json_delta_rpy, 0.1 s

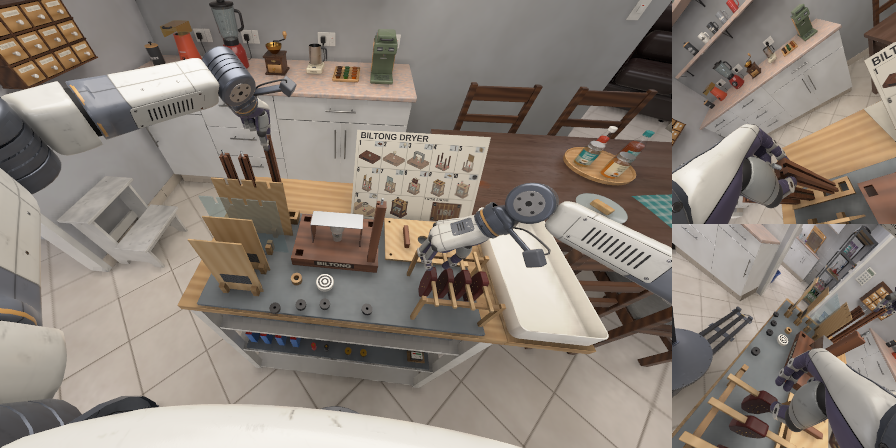R 458 -194 185, 0 -1 -100, 0 100 -1, 22, tips 15 28 124, 24 65 125, 6 65 125, -10 40 66, -22 39 60. L 701 256 322, 0 -1 -100, -98 -18 0, 7, tips 15 -31 124, 17 -61 125, 6 -44 64, -10 -42 57, -22 -42 51. Base. Head 6 50. Camera 126 9 690, 64 7 -76, 11 -99 0

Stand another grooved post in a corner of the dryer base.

{"left": {"position": {"x": -0.8, "y": -15.8, "z": 0.2}, "rotation": {"roll": 0.1, "pitch": 0.0, "yaw": 6.2}, "grip": 0.00}}
